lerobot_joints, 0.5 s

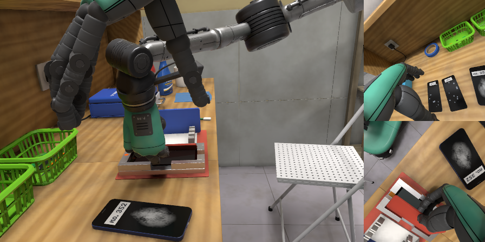R joints 75 24 -69 59 55 -100 -48, 562 -258 61, -19 -78 -59, 9 58 -81, 0, tips 15 40 124, 23 54 125, 6 54 125, -10 43 56, -22 42 50. L joints 64 8 -36 92 17 -102 37, 598 39 242, 0 0 -100, -100 0 0, 96, tips 15 12 123, 21 -106 124, 4 -106 125, -13 -107 122, -28 -104 102. Torso joints 223. Base. Camera 600 300 312, -14 -93 -34, -98 18 -7
{"right_j1.pos": 74.7, "right_j2.pos": 24.4, "right_j3.pos": -69.3, "right_j4.pos": 59.2, "right_j5.pos": 55.4, "right_j6.pos": -100.4, "right_j7.pos": -47.5, "right_grip.pos": 0, "right_thumb_x.pos": 15.3, "right_thumb_y.pos": 39.7, "right_thumb_z.pos": 124.0, "right_index_x.pos": 23.4, "right_index_y.pos": 54.3, "right_index_z.pos": 125.4, "right_middle_x.pos": 6.1, "right_middle_y.pos": 53.6, "right_middle_z.pos": 125.3, "right_ring_x.pos": -10.0, "right_ring_y.pos": 42.9, "right_ring_z.pos": 55.6, "right_little_x.pos": -21.7, "right_little_y.pos": 41.6, "right_little_z.pos": 50.5, "left_j1.pos": 63.9, "left_j2.pos": 7.9, "left_j3.pos": -36.2, "left_j4.pos": 92.0, "left_j5.pos": 17.3, "left_j6.pos": -102.2, "left_j7.pos": 37.1, "left_grip.pos": 100, "left_thumb_x.pos": 15.1, "left_thumb_y.pos": 12.0, "left_thumb_z.pos": 123.1, "left_index_x.pos": 21.1, "left_index_y.pos": -105.7, "left_index_z.pos": 124.2, "left_middle_x.pos": 4.0, "left_middle_y.pos": -106.2, "left_middle_z.pos": 125.3, "left_ring_x.pos": -12.6, "left_ring_y.pos": -106.9, "left_ring_z.pos": 121.5, "left_little_x.pos": -28.1, "left_little_y.pos": -104.4, "left_little_z.pos": 102.2, "t1.pos": 223.4, "forward.pos": 0.0, "left.pos": 0.0, "turn_left.pos": 0.0}

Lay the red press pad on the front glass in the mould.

{"right_j1.pos": 74.6, "right_j2.pos": 24.6, "right_j3.pos": -69.3, "right_j4.pos": 58.9, "right_j5.pos": 55.4, "right_j6.pos": -100.3, "right_j7.pos": -48.0, "right_grip.pos": 0, "right_thumb_x.pos": 17.1, "right_thumb_y.pos": 53.5, "right_thumb_z.pos": 119.1, "right_index_x.pos": 21.8, "right_index_y.pos": 46.5, "right_index_z.pos": 122.5, "right_middle_x.pos": 5.5, "right_middle_y.pos": 47.9, "right_middle_z.pos": 122.5, "right_ring_x.pos": -10.1, "right_ring_y.pos": 43.1, "right_ring_z.pos": 55.2, "right_little_x.pos": -21.3, "right_little_y.pos": 41.7, "right_little_z.pos": 50.5, "left_j1.pos": 63.9, "left_j2.pos": 7.8, "left_j3.pos": -36.2, "left_j4.pos": 92.0, "left_j5.pos": 17.3, "left_j6.pos": -102.2, "left_j7.pos": 37.1, "left_grip.pos": 100, "left_thumb_x.pos": 15.0, "left_thumb_y.pos": 12.0, "left_thumb_z.pos": 123.1, "left_index_x.pos": 21.1, "left_index_y.pos": -105.7, "left_index_z.pos": 124.2, "left_middle_x.pos": 4.0, "left_middle_y.pos": -106.2, "left_middle_z.pos": 125.3, "left_ring_x.pos": -12.6, "left_ring_y.pos": -106.9, "left_ring_z.pos": 121.5, "left_little_x.pos": -28.1, "left_little_y.pos": -104.4, "left_little_z.pos": 102.2, "t1.pos": 223.4, "forward.pos": 0.0, "left.pos": 0.0, "turn_left.pos": 0.0}
